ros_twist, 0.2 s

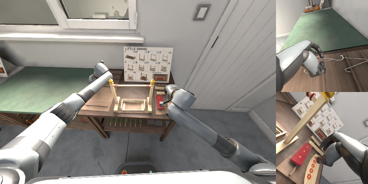R 502 -215 884, 25 -17 -95, 97 3 25, 34, tips 17 22 123, 26 72 125, 6 72 125, -13 40 67. L 745 318 817, 44 -4 -90, 12 -99 11, 4, tips 16 -30 108, 25 -57 109, 6 -44 67, -13 -41 59. Base. Camera 127 -3 1346, 67 -3 -74, -4 -100 0

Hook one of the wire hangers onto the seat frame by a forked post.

right_twist: {linear: {x: 0.000, y: 0.000, z: 0.000}, angular: {x: 0.00, y: 0.00, z: 0.00}}
right_gripper: {position: 0.035}
right_thumb: {thumb_x: 0.000, thumb_y: 0.000, thumb_z: 0.000}
right_index: {index_x: 0.000, index_y: 0.000, index_z: 0.000}
right_middle: {middle_x: 0.000, middle_y: 0.000, middle_z: 0.000}
right_ring: {ring_x: 0.000, ring_y: 0.000, ring_z: 0.000}
left_twist: {linear: {x: -0.002, y: 0.000, z: 0.001}, angular: {x: 0.00, y: 0.00, z: 0.00}}
left_gripper: {position: 0.000}
left_thumb: {thumb_x: 0.000, thumb_y: 0.000, thumb_z: 0.000}
left_index: {index_x: 0.000, index_y: 0.000, index_z: 0.000}
left_middle: {middle_x: 0.000, middle_y: 0.000, middle_z: 0.000}
left_ring: {ring_x: 0.000, ring_y: 0.000, ring_z: 0.000}
cmd_vel: {linear: {x: -0.179, y: 0.000}, angular: {z: 0.00}}
